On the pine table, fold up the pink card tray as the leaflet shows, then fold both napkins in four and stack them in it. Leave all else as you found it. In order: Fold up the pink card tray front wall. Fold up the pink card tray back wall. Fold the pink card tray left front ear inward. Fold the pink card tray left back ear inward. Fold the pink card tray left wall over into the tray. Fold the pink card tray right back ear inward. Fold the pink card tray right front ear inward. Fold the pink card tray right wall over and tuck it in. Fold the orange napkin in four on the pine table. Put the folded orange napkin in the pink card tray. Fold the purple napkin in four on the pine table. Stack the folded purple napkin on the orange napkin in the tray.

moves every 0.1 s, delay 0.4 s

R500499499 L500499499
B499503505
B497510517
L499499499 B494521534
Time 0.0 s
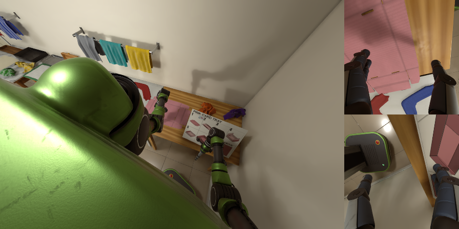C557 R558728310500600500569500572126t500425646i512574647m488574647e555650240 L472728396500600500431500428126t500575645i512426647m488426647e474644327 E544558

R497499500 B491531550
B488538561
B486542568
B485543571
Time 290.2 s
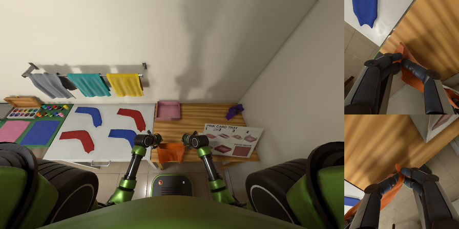C557 R528715323503600503576500435000t500495642i512507644m488506645e559655227 L471715323498600504581500558000t500509643i512493644m488492645e440655228 E500557

R502511529499500501500 L498511529
R502511528 L498512528499500500500t500485493
R502511527499500501500 L497512527499500500500
R502511526 L497512526498500500500
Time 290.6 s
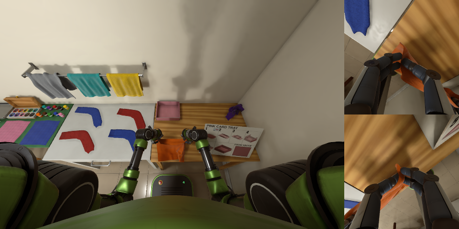C557 R528718333502600502576500435000t500495642i512507644m488506645e556657237 L471718333499600503581500558000t500509643i512493644m488492645e443657238 E500557

R502512525499500502500 L498512526
R502512524 L498512525
R503512523500500501500 L498512523500499500500
R502512521 L498512522
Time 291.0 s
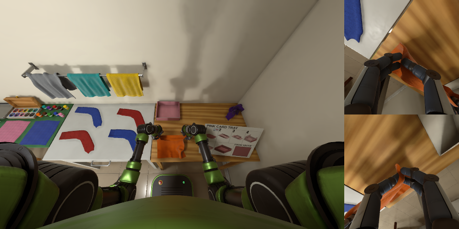C557 R528722342501600500576499435000t500495642i512507644m488506645e555657246 L471722342500600501581500558000t500509643i512493644m488492645e444657247 E500557

R502512520 L497513520
R502512519 L497512519
R502512518 L497512518
R502511517 L498512516
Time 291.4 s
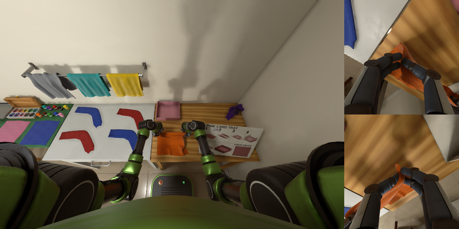C557 R528726349500600499576499435000t500495642i512507644m488506645e553657254 L471726349500600500581500558000t500509643i512493644m488492645e445657255 E500557

R502511515 L498512515
R502510514 L498511514
R503509512 L498509512
R503506508 L498507508
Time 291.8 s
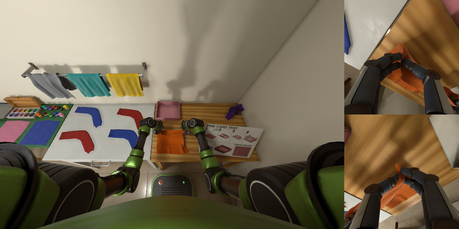C557 R528730355500600499576499435000t500495642i512507644m488506645e553656261 L471730355500600500581500559000t500509643i512493644m488492645e446656262 E500557

hold
R502500502
hold
R502499500
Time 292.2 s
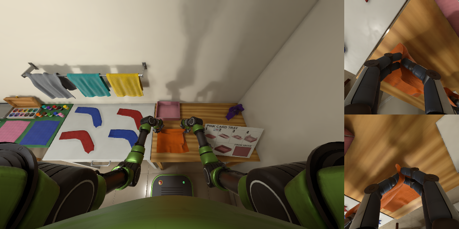C557 R528734359500600499576499436000t500495642i512507644m488506645e552655266 L471733360500600500581500559000t500509643i512493644m488492645e447655267 E500557

hold
hold
R502498496 L498498496
R502496492 L498497492
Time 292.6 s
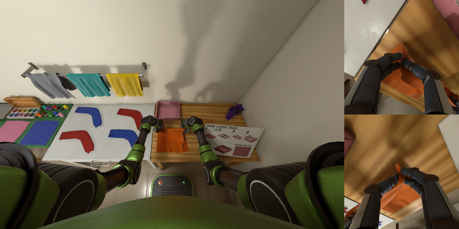C557 R528734360500600500576500435000t500495642i512507644m488506645e552655266 L471734360500600500581500559000t500509643i512493644m488492645e447655267 E500557

R502495487 L498496487
R502494484 L498495484
R502495482 L499495482
R502496481 L499496480
R502498480 L499498480
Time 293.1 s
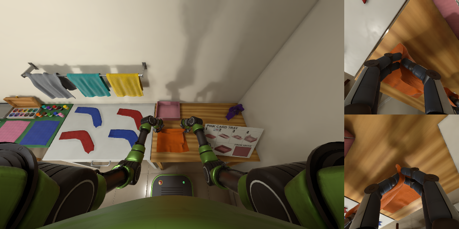C557 R528734359500600500576500435000t500495642i512507644m488506645e552655264 L471733359500600500581500559000t500509643i512493644m488492645e447655265 E500557

R503499479 L500500478
R504502478 L501502478
R505504477 L503504476
R506506476 L504507476
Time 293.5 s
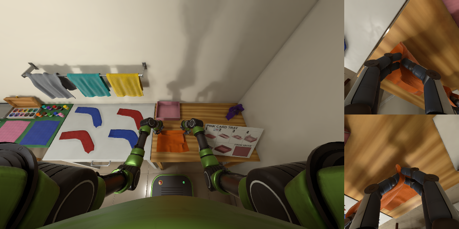C557 R528732354500600500576500435000t500495642i512507644m488506645e553656259 L471732354500600500581500559000t500509643i512493644m488491645e446656259 E500557

R507508476 L505509476
R508510477 L505511476
R508511478 L505511477
R507512479 L505512478
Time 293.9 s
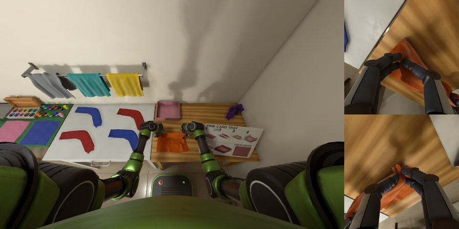C557 R528733347500600500576500435000t500495642i512507644m488506645e554657252 L472733347500600500581500559000t500509643i512493644m488491645e445657253 E500557

R507512480 L505513479
R507514480 L505514480
R506514482 L504515480
R506515483 L503515483
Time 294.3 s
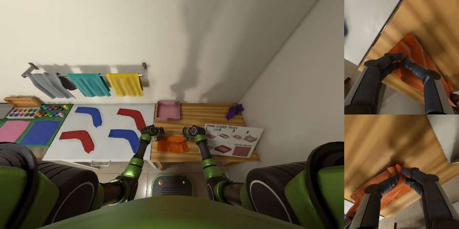C557 R530736341500600500576500435000t500495642i512507644m488506645e554657247 L474736341500600500581500559000t500509643i512493644m488491645e445657249 E500557

R505515486 L502515484
R504515488 L501515487
R503514490 L501515489
R503513492 L501514491
